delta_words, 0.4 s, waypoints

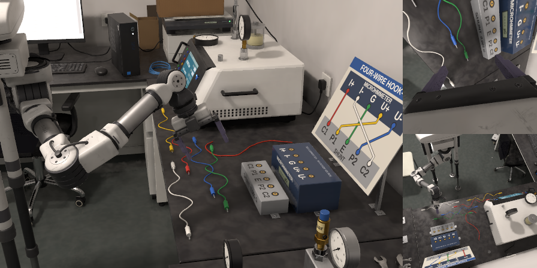R 12 622 1237, 44 90 -2, 90 -44 6, 110. Camera 804, 0 42 91, 100 1 0

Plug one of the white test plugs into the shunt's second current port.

R left 33 down 89 near 78 tipnear 24 cw 1 tipleft 15
